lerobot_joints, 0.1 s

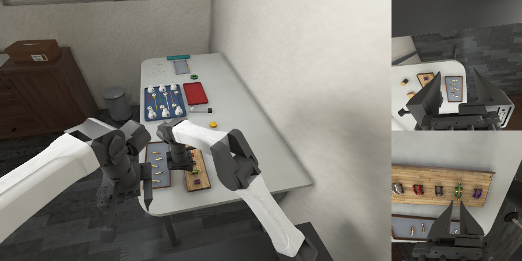R joints 33 56 55 71 89 -56, 462 -80 52, -3 -1 -100, -100 2 3, 17. L joints 39 5 90 83 91 39, 249 113 233, 3 0 -100, 1 100 0, 75. Camera 33 -16 728, 69 -14 -71, -19 -98 0
{"right_j1.pos": 33.0, "right_j2.pos": 56.0, "right_j3.pos": 54.9, "right_j4.pos": 70.8, "right_j5.pos": 89.4, "right_j6.pos": -55.9, "right_grip.pos": 22, "left_j1.pos": 39.3, "left_j2.pos": 5.3, "left_j3.pos": 90.2, "left_j4.pos": 83.3, "left_j5.pos": 91.0, "left_j6.pos": 39.0, "left_grip.pos": 100}

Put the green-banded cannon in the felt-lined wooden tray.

{"right_j1.pos": 33.4, "right_j2.pos": 56.1, "right_j3.pos": 57.1, "right_j4.pos": 69.1, "right_j5.pos": 89.4, "right_j6.pos": -55.9, "right_grip.pos": 22, "left_j1.pos": 39.3, "left_j2.pos": 5.3, "left_j3.pos": 90.2, "left_j4.pos": 83.3, "left_j5.pos": 91.0, "left_j6.pos": 39.0, "left_grip.pos": 100}
